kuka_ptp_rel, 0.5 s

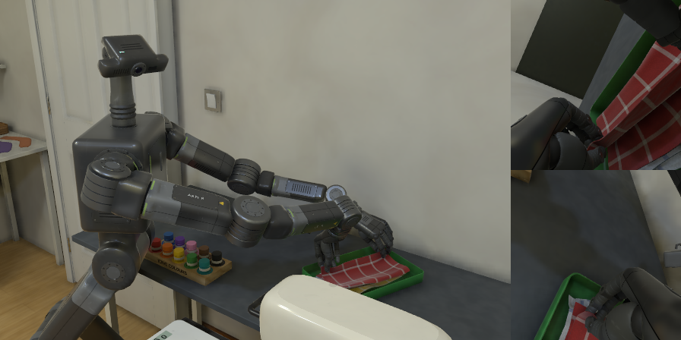R joints 72 -4 -75 33 94 -75 -83, 548 42 48, 10 -13 -99, -38 91 -16, 0, tips 15 42 123, 21 54 125, 4 54 125, -13 49 121, -27 51 109. L joints 57 12 -40 38 74 -33 -70, 728 137 47, 48 0 -87, -53 80 -29, 0, tips 15 -42 123, 21 -55 125, 4 -54 124, -12 -50 122, -27 -53 110. Torso joints 327. Base. Camera 389 -1250 831, -4 94 -35, 100 4 0

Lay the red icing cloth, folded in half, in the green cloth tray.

R: PTP_REL {A1 0.92, A2 -0.39, A3 -5.71, A4 -0.65, A5 4.87, A6 2.23, A7 -0.15}
L: PTP_REL {A1 -0.71, A2 0.20, A3 0.41, A4 -0.05, A5 0.65, A6 0.25, A7 -1.22}
L: GRIP(0.1)
